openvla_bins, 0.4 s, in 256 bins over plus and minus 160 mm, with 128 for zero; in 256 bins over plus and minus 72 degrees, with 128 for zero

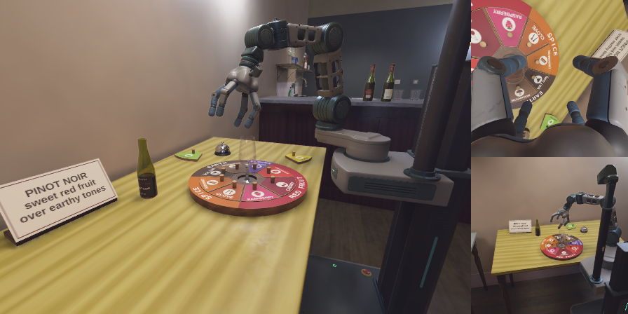R -19 -127 733, -35 93 4, -85 -34 40, 114, tips 0 -66 157, 66 0 157, 0 66 158, -66 0 158. Base. Camera 342, 0 -95 -31

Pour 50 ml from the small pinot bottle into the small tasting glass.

43 123 128 108 100 161 182 128 128 128 128 128 128 128 128 128 128 128 128 128 128 128
